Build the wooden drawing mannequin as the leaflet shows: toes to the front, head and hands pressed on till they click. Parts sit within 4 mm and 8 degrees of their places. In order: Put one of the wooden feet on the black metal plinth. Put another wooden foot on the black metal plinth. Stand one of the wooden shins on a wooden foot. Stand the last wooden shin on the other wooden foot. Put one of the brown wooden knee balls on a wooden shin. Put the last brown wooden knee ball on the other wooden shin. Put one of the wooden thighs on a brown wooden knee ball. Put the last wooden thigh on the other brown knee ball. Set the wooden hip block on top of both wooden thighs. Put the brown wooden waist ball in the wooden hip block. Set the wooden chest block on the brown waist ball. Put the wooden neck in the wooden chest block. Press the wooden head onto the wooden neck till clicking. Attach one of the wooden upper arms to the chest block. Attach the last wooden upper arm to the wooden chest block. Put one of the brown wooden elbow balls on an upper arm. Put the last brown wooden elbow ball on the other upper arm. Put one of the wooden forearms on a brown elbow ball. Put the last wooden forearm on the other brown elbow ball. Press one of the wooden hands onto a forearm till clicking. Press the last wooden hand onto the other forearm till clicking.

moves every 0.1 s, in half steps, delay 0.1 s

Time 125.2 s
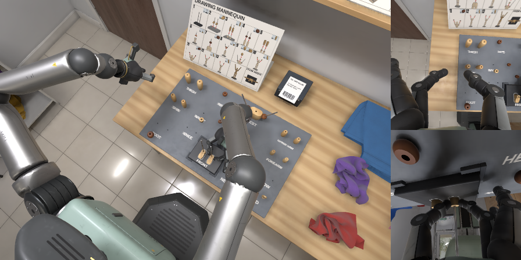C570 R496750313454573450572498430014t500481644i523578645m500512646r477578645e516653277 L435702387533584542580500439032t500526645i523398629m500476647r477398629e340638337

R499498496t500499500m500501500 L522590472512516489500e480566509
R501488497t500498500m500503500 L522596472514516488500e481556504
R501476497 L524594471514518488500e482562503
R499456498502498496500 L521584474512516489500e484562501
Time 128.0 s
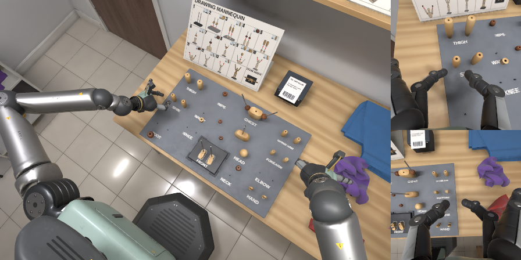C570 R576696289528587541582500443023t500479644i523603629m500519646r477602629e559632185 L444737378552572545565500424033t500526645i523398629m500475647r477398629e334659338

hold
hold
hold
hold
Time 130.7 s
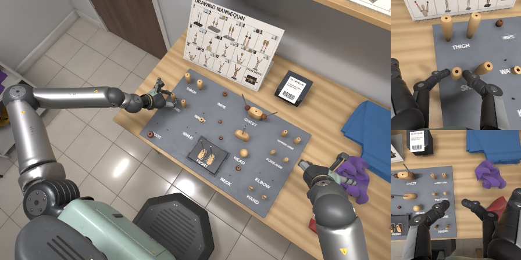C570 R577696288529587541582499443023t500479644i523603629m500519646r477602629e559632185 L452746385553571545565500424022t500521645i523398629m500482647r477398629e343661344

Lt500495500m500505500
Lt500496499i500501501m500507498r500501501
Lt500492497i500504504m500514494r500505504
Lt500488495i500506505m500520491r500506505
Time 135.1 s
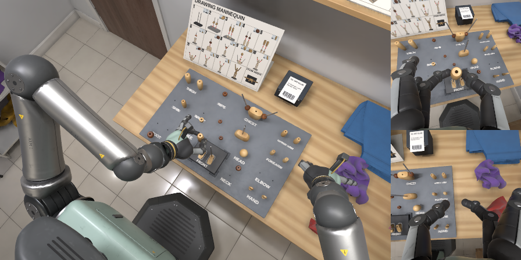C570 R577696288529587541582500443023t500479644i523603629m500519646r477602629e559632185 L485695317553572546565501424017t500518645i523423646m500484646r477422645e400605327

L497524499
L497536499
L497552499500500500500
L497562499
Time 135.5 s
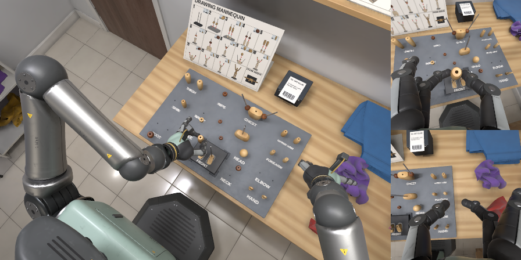C570 R577696288529587541582500443023t500479644i523603629m500519646r477602629e559632185 L485701318553572546565501424017t500518645i523423646m500484646r477422645e403608328

L498570497
L498570497e551538506
L496570498500500500500
L496568498
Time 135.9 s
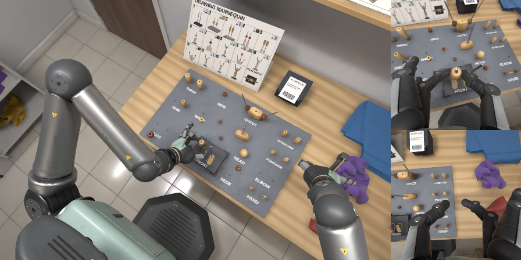C570 R577696288529587541582500443023t500479644i523603629m500519646r477602629e559632185 L485716318553572546564501424017t500518645i523423646m500484647r477422645e413615330

L496568498
L496568498e539564514
L496556498e527556515
L497542499e518544512
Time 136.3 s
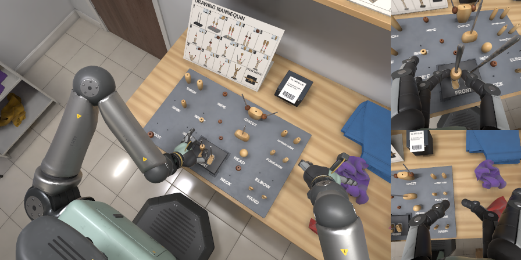C570 R577696288529587541582500443023t500479644i523603629m500519646r477602629e559632185 L485732318553572545564501424017t500518645i523423646m500484647r477422645e424629333

L497528499e512530506
L496518498e506522505
L496508498
hold
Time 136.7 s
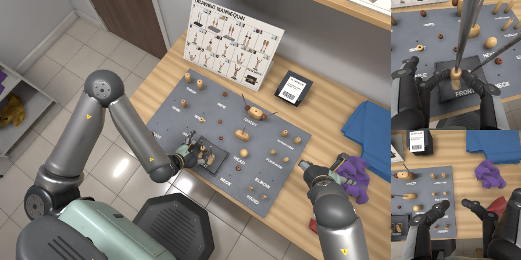C570 R577696288529587541582500443023t500479644i523603629m500519646r477602629e559632185 L485737318553572546564501424017t500518645i523423646m500484647r477422645e426634334

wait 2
Rt500496500m500505500 Lt500493498m500510497
Rt500495500m500506500 Lt500501500m500501500
Lm500499500
hold
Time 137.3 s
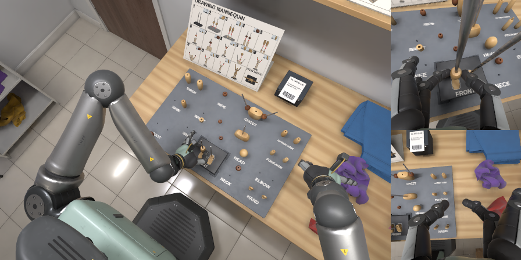C570 R577696288529587541582500443030t500476645i523603629m500523646r477602629e559632185 L485737318553572545564501423019t500519645i523423646m500482647r477422645e426634334

Lt500501500
Lm500499500
Lt500505500i500498499m500495500r500498499
Lt500505500i500487493m500494499r500488494
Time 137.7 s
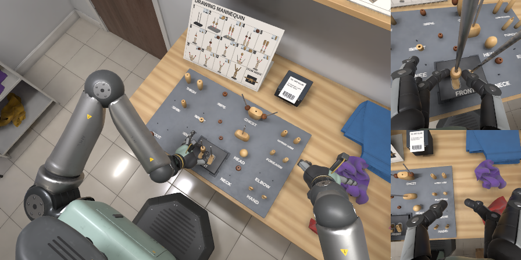C570 R577696288529587541582500443033t500474645i523603629m500525646r477602629e559632185 L485737317553572545564501423022t500520645i523423646m500481647r477422645e426634334

Li500484491m500496500r500486492
Li500484491m500499500r500486492
Li500487491r500487491
Li500490492r500490492
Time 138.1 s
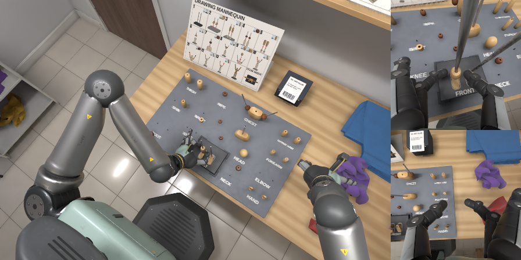C570 R577696288529587541582500443033t500474645i523603629m500525646r477602629e559632185 L485737318553572545564501423031t500525645i523408638m500476647r477409638e426634334

R492498503 Li500493494r500492494
R483500507502500499500 Lr500495496
R468504517502498499500 Li500496496
R451510527502496499500
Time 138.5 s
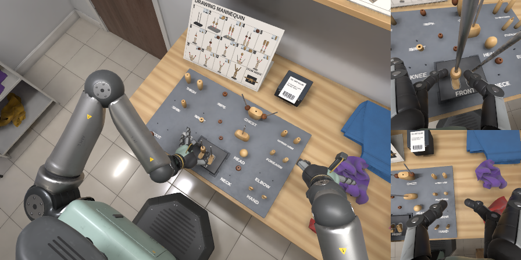C570 R575697289529586541582500443033t500474645i523603629m500525646r477602629e559631187 L485737318553572545564501424030t500525645i523400632m500477647r477398629e426634334

R434514538502496499500 L492496496
R418518547502494499500 L486494490i500497498
R410518553503494498500e491472567 L472488488498498501500
R410520553504494499500e487472572 L456482489498496504500i500497497
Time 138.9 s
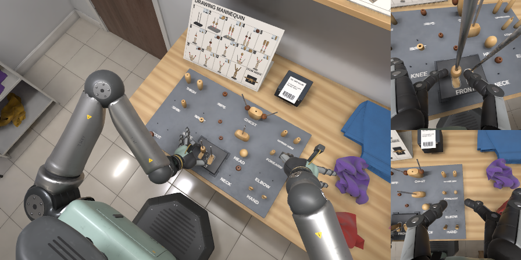C570 R560700298528586543584500446033t500474645i523603629m500525646r477602629e558627199 L483736316553572545565501424030t500525645i523399631m500477647r477397629e426632333

R410520553504494499500e484478579 L449480514495490506500i500499499
R407520552502492499500e480482584 L450482554491484508500
R407520555502492499500e475484588 L451478585490484510500
R408520556503494498500e471486588 L452470592490486510500
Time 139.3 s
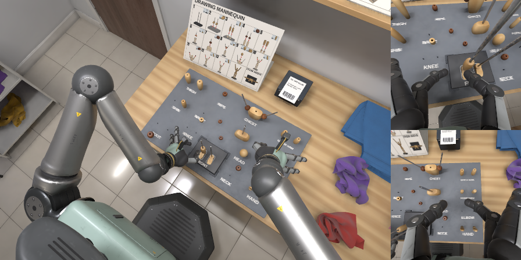C570 R543705308527584546586500450033t500474645i523603629m500525646r477602629e554623212 L474733321546576546570501428030t500525645i523398629m500477647r477397629e416629337

R408522554503494498500e466490592 L449460589493490507500
R410520550503494501500e462494589 L449454581493492505500
R412520549503494501500e458498587 L451450580495492503500
R412520551504492499500e451502587 L452448582497494502500
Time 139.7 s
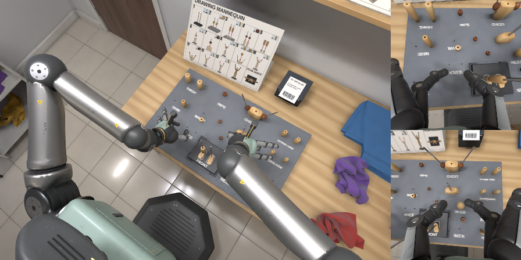C570 R523710320526583549589500454033t500474645i523603629m500525646r477602629e547620231 L463725341538581544576500434030t500525645i523398629m500477647r477397629e384627344

R412522551503492498500 L452448582497496502500
R412520551503494498500 L451446580496494505500
R412520551504494499500 L451446580496494505500
R413522550503494501500 L454446581497494502500
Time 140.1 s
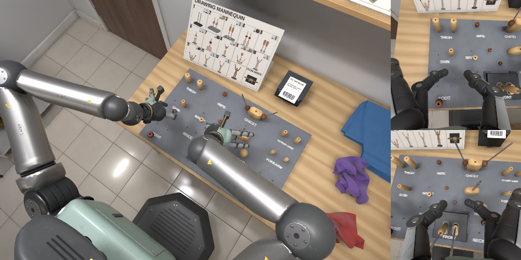C570 R501715334524582552591500459033t500474645i523603629m500525646r477602629e531621254 L451712361534584543579500438030t500525645i523398629m500477647r477397629e355629341

R413522550503494501500 L454446581498494504500e449504482
R415520549504494499500 L454448578498494504500e464498483
R416524551506490498500 L456450574498494504500e474498487
R420530553506486498500 L461456563498496504500
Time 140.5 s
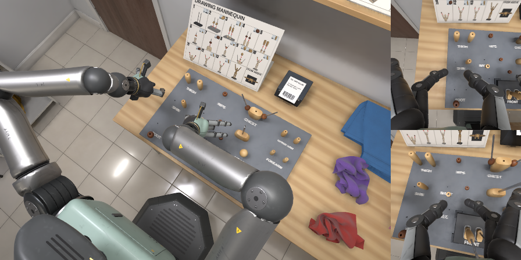C570 R482720345522581555593500463033t500474645i523603629m500525646r477602629e516626268 L440701379530586542581500441030t500525645i523398629m500477647r477397629e345630337

R428540557508482497500 L473464548498496501500
R439548559512478496500 L482478530
R451552556513474498500e473544528 L490486514501498502500
R464550549513474498500
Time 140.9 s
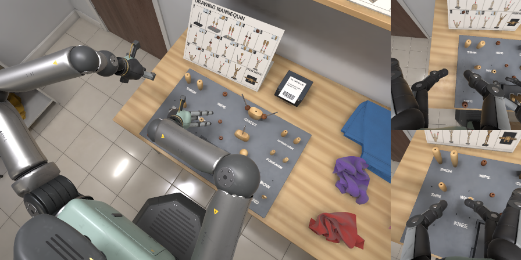C570 R466730359515577562597500477033t500474645i523603629m500525646r477602629e506635277 L434695389529586541582500443030t500525645i523398629m500477647r477397629e344631336

R479538536512478499500
R489526522510484500500 L502498496500500500500
R495512511507490500500
R498504501503496501500
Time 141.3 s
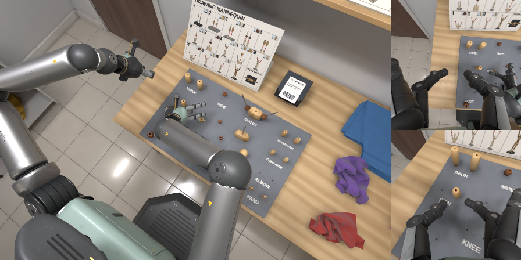C570 R461738366506572569600500491033t500474645i523602629m500525646r477602629e506641279 L435695389528586541582500443030t500525645i523398629m500477647r477397629e344630336

hold
hold
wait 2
R503498498
L502498496
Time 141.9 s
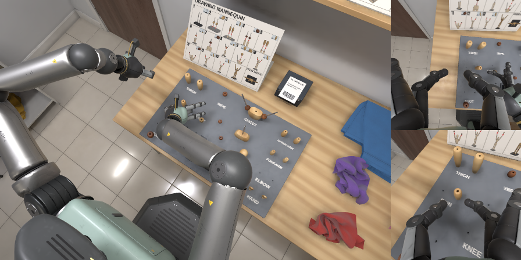C570 R461738367505571570600500492033t500474645i523602629m500525646r477602629e506641279 L434695389528586541582500443030t500525645i523398629m500477647r477397629e344630336

hold
hold
hold
R504504502
R506512508e508526504
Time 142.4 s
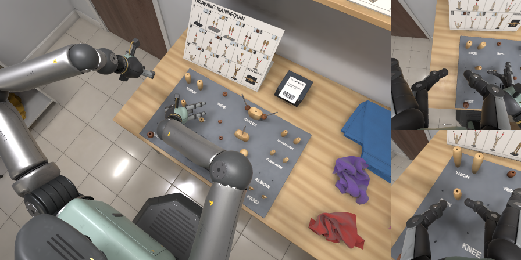C570 R462738367505571570600500492033t500474645i523602629m500525646r477602629e506641279 L435695389528586541582500443030t500525645i523398629m500477647r477397629e344630336

R506520513499500498500e512542506
R509524516
R506524520
R503522522e498540508
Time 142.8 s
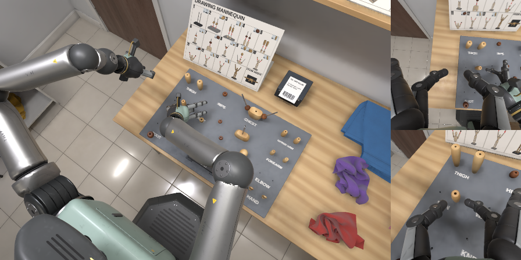C570 R463742370506572569600500492033t500474645i523602629m500525646r477602629e508647280 L435695389528587541582500443030t500525645i523398629m500477647r477397629e344630336

R503518518e505540504
R504514512e501530504 L501498497
Re499518503
R501500497
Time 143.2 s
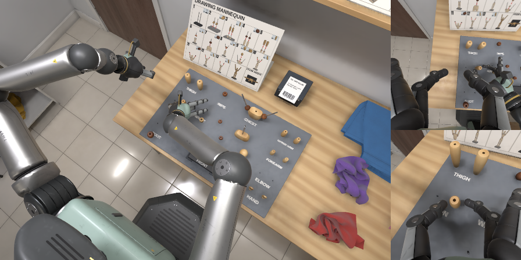C570 R464747375506572569600500492033t500474645i523602629m500525646r477602629e508655281 L435695389528586541582500443030t500525645i523398629m500477647r477397629e344630336

hold
R501498497
Rt500501500m500499500
Rt500504500m500496500
hold
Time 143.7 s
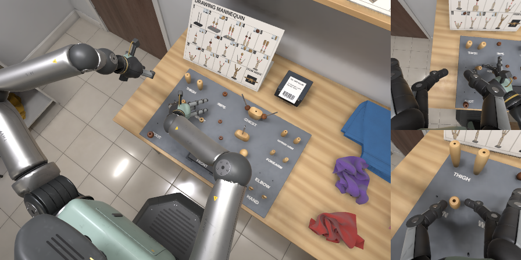C570 R464747374506572569600500492033t500474645i523602629m500524646r477602629e508655281 L435695389528586541582500443030t500525645i523398629m500477647r477397629e344630336

Rt500504500m500496500
Rt500504500m500496500
Rt500504500m500496500
Rt500504500m500496500
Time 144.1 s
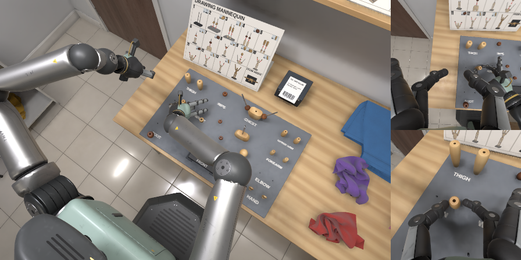C570 R464747374506572569600500492023t500479644i523602629m500520646r477602629e508655281 L435695389528586541582500443030t500525645i523398629m500477647r477397629e344630336

Rt500504500m500496500
Rt500499500m500499500
Rt500503499m500493498r500499501
Rt500508497i500496503m500486494r500495504
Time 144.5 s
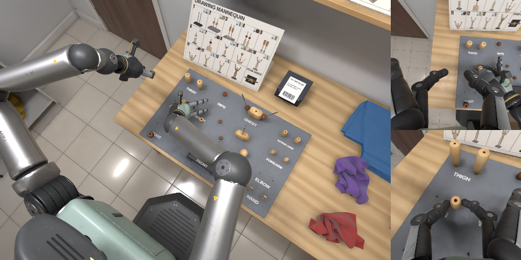C570 R464747374506572569600500492019t500481645i523602629m500518647r477602629e508655281 L435695389528586541582500443030t500525645i523398629m500477647r477397629e344630336

Rt500513495i500493506m500481492r500494505
Rm500483493r500494505
Ri500494505r500494505
Ri500494505m500483493r500494505
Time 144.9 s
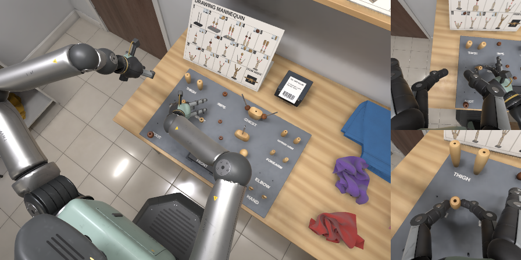C570 R464747374506572569600500492016t500481644i523597634m500516646r477597634e508655281 L435695389528586541582500443030t500525645i523398629m500477647r477397629e344630336

Ri500493505r500493505
R501496497
R501488497
R502474496i500497502r500496502
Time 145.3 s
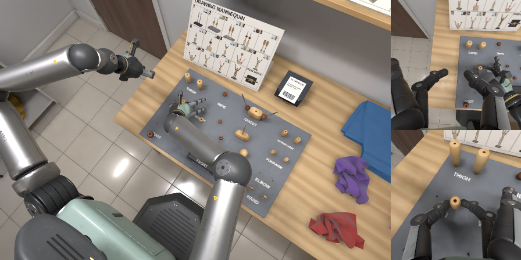C570 R464747374506572569600500492016t500481644i523590639m500516646r477589640e508654281 L435695389528586541582500443030t500525645i523398629m500477647r477397629e344630336

R507456485500498500500
R513442474r500496502
R523436452500494500500r500495503
R534434433500492500500
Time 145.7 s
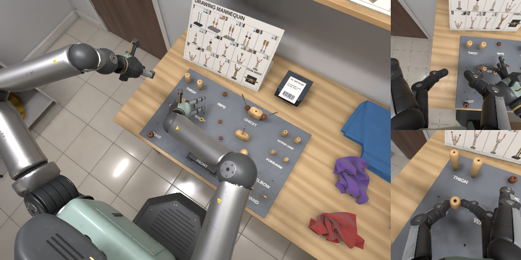C570 R466737371505572569600500493016t500481644i523588641m500516646r477585642e515646277 L435695389528586541582500443030t500525645i523398629m500477647r477397629e344630336

R538432425500490500500
R540434424498490501500
R540434424498490501500
R540434424500490500500
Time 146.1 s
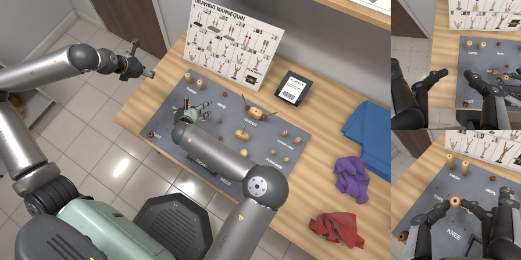C570 R474723355500572569600500501016t500481644i523587641m500516646r477582644e530634263 L435695389528586541582500443030t500525645i523398629m500477647r477397629e344630336

R539432422500490500500
R539432422500490500500
R540432421500490500500e550460407
R539434422500490500500
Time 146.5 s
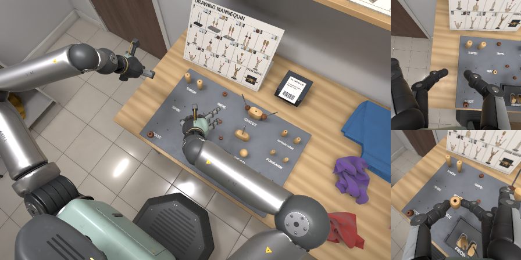C570 R481710341495572570600500507016t500481644i523587641m500516646r477582644e540627249 L435695389528587541582500443030t500525645i523398629m500477647r477397629e344630336

R540434424498490501500
R538436425498490501500
R535444432500490500500
R530458441499492498500
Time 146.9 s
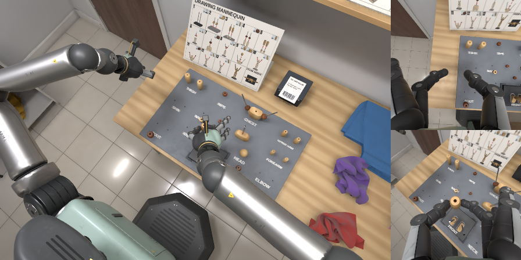C570 R491695323489572569599500515016t500481644i523587641m500516646r477582644e552621221 L435695389528587541582500443030t500525645i523398629m500477647r477397629e344630336

R520484462
R509506482
R503510493
hold
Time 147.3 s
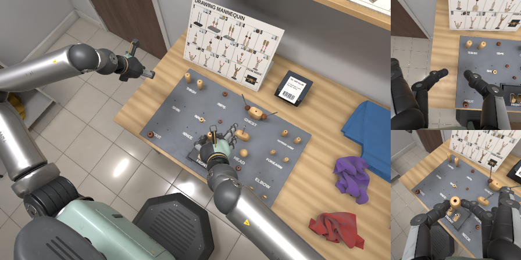C570 R494692316488572568598500518016t500481644i523587641m500516646r477582644e554622215 L435695389528586541582500443030t500525645i523398629m500477647r477397629e344630336

hold
hold
R501498497
R501500497
